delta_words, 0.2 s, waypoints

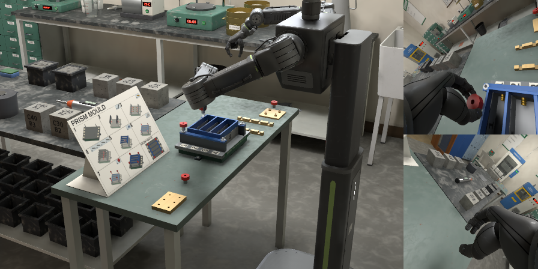R 149 734 2536, 1 100 0, -97 1 24, 27, tips 12 19 105, 20 59 105, 5 60 105, -8 34 55, -18 33 50. L -3 856 2191, 1 100 0, 33 -1 -95, 24, tips 13 -21 104, 20 -58 105, 5 -58 105, -9 -35 47, -18 -35 43. Base. Camera 1815, 0 41 91, 100 1 0

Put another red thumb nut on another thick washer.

R right 0 open 1t500500500m500501500r500500500l500500499 L right 7 down 13 away 54 ccw 6 tipleft 1 close 15t501488497i499507498m500506498r500500500l500500500 B500500500
